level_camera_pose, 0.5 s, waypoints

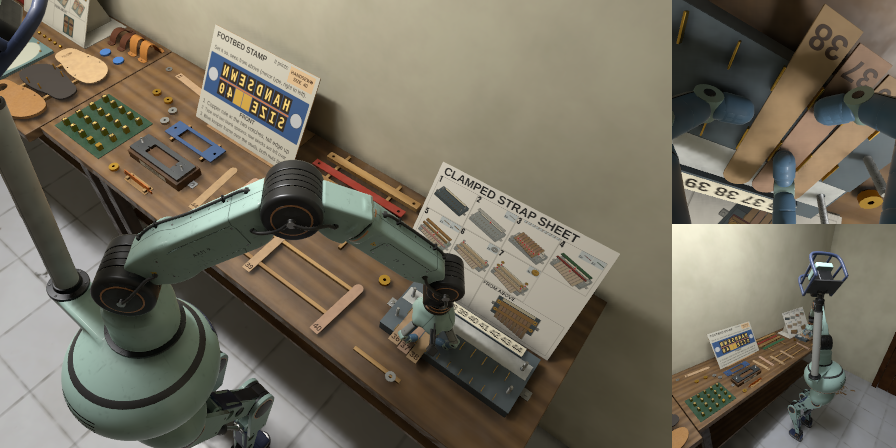R 211 1101 533, 0 100 1, -77 -1 64, 47, tips 0 -31 133, 27 16 132, -27 16 132. Base. Camera 1954, 0 79 61, 100 0 0
R553775383500600501423499564047t500500500i500500500m500500500 B500500500

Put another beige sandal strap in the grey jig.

R553771383500600501423499564048i500501501
